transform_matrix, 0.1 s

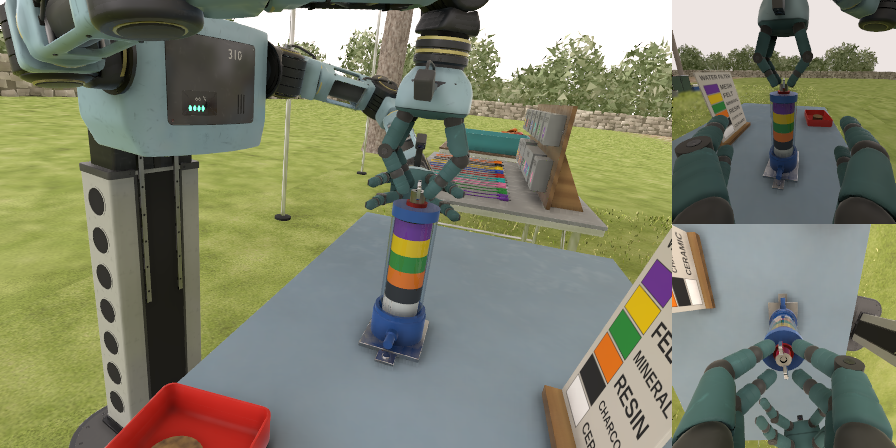R 533 -47 217, -1 0 -100, -98 -20 1, 16, tips 19 -17 131, 19 16 131, -19 17 131, -19 -16 131. L 483 78 163, 37 -93 0, -93 -37 0, 112, tips 19 66 131, 19 -66 131, -19 -66 131, -19 66 131. Base. Camera 699 -519 320, -48 81 -32, 84 53 9
right matrix: 0.203 -0.979 -0.008 0.533 -0.979 -0.203 0.001 -0.047 -0.002 0.008 -1.000 0.217; gripper: 0.016; thumb: 0.019 -0.017 0.131; index: 0.019 0.016 0.131; middle: -0.019 0.017 0.131; ring: -0.019 -0.016 0.131
left matrix: -0.001 -0.929 0.369 0.483 0.000 -0.369 -0.929 0.078 1.000 -0.001 0.000 0.163; gripper: 0.112; thumb: 0.019 0.066 0.131; index: 0.019 -0.066 0.131; middle: -0.019 -0.066 0.131; ring: -0.019 0.066 0.131
base: 0.000 0.000 0.000

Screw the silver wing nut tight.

right matrix: 0.203 -0.979 -0.007 0.529 -0.979 -0.203 0.001 -0.052 -0.002 0.007 -1.000 0.240; gripper: 0.057; thumb: 0.019 -0.043 0.131; index: 0.019 0.042 0.131; middle: -0.019 0.043 0.131; ring: -0.019 -0.042 0.131
left matrix: -0.002 -0.930 0.368 0.483 -0.001 -0.368 -0.930 0.078 1.000 -0.002 0.000 0.163; thumb: 0.019 0.065 0.131
